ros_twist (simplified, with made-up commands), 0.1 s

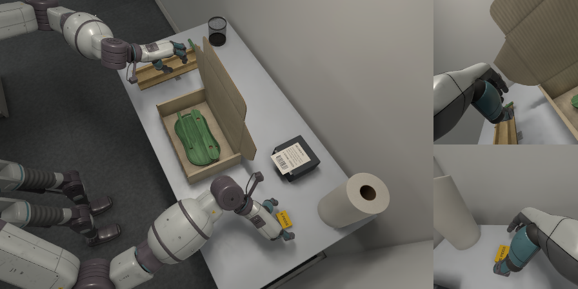R 843 -568 72, 64 -3 -77, -5 -100 0, 64, tips 22 1 153, 22 116 154, 8 55 93. L 748 120 172, 43 13 -90, -90 -1 -43, 45, tips 21 -25 153, 29 -91 154, 6 -91 155. Base. Camera 574 -627 992, 19 39 -90, 90 -43 0

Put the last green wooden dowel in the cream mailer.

right_twist: {linear: {x: 0.000, y: 0.000, z: 0.000}, angular: {x: 0.00, y: 0.00, z: 0.00}}
right_gripper: {position: 0.064}
right_thumb: {thumb_x: 0.000, thumb_y: 0.000, thumb_z: 0.000}
right_index: {index_x: 0.000, index_y: 0.000, index_z: 0.000}
right_middle: {middle_x: 0.000, middle_y: 0.000, middle_z: 0.000}
left_twist: {linear: {x: 0.116, y: 0.195, z: -0.081}, angular: {x: 0.02, y: -0.30, z: 0.05}}
left_gripper: {position: 0.045}
left_thumb: {thumb_x: 0.000, thumb_y: 0.000, thumb_z: 0.000}
left_index: {index_x: 0.000, index_y: 0.000, index_z: 0.000}
left_middle: {middle_x: 0.000, middle_y: 0.000, middle_z: 0.000}
cmd_vel: {linear: {x: 0.000, y: 0.000}, angular: {z: 0.00}}
